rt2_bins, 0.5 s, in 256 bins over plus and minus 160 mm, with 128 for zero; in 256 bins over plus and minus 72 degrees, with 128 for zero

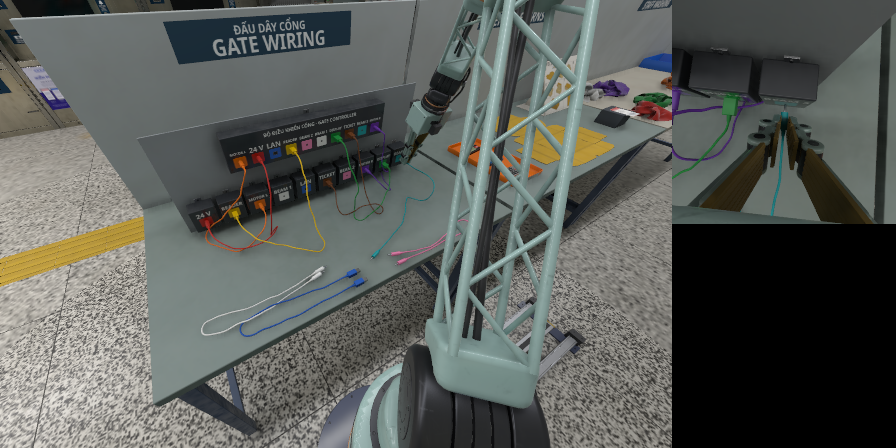R 737 -544 86, 29 0 -96, -2 -100 0, 10. Base. Head -29 44. Camera 51 170 630, 62 -35 -70, -48 -88 0

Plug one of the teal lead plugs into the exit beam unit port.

0 139 129 128 128 127 128 255 128 128 128 128 128
